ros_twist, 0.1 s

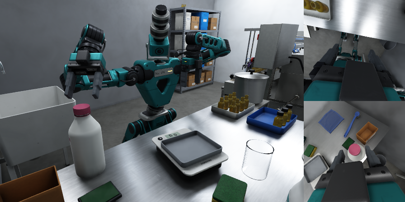R 396 -596 248, 52 -46 -72, -67 -75 0, 66. L 343 -48 174, 0 0 -100, 0 -100 0, 94. Camera 896 -755 403, -72 60 -35, 64 77 -1

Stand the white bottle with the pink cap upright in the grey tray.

right_twist: {linear: {x: 0.012, y: -0.010, z: -0.039}, angular: {x: 0.00, y: 0.00, z: 0.00}}
right_gripper: {position: 0.066}
left_twist: {linear: {x: 0.000, y: 0.000, z: 0.000}, angular: {x: 0.00, y: 0.00, z: 0.00}}
left_gripper: {position: 0.094}
